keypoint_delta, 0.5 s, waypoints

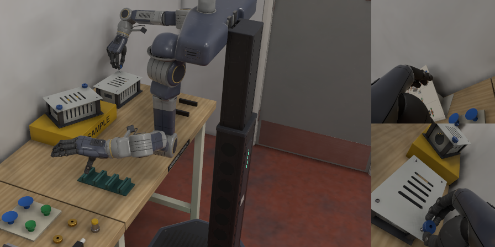R -279 1034 2130, 0 100 0, -47 0 -88, 17, tips 15 30 124, 24 62 125, 6 62 126, -10 43 56, -22 42 51. L -321 933 1234, -64 77 4, 77 64 -4, 96, tips 15 12 123, 21 -106 124, 4 -106 125, -13 -107 122, -28 -104 102. Base. Camera 2009, 2 54 84, 100 -4 0

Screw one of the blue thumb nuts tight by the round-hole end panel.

R500502500490500487510500511t500512496i499495498m500493497r500499500l501500501 L500500500500500500500500500 B500500500
